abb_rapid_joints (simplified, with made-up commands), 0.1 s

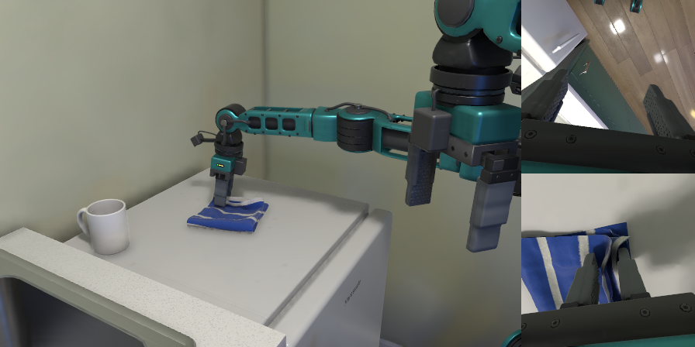R joints 92 61 -98 24 -82 79 -6, 463 -692 28, 13 -8 -99, -52 -85 0, 26. L joints 132 9 -91 85 -49 98 -101, 345 -30 289, 0 0 -100, 0 100 0, 94. Torso joints 123. Camera 650 328 511, -25 -89 -38, -96 28 -1
T_ROB_R: MoveAbsJ [91.5,61.3,-98.1,24.2,-82.5,79.1,-6.0], v10, fine, tool0;
T_ROB_R: g_MoveTo 26.3;
T_ROB_L: MoveAbsJ [131.7,8.7,-91.1,85.3,-49.1,98.0,-100.7], v10, fine, tool0;
T_ROB_L: g_MoveTo 94.0;
Set_torso [123.3];

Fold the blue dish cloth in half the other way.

T_ROB_R: MoveAbsJ [92.2,60.2,-98.1,23.2,-82.9,78.7,-5.9], v80, fine, tool0;
T_ROB_R: g_MoveTo 16.4;
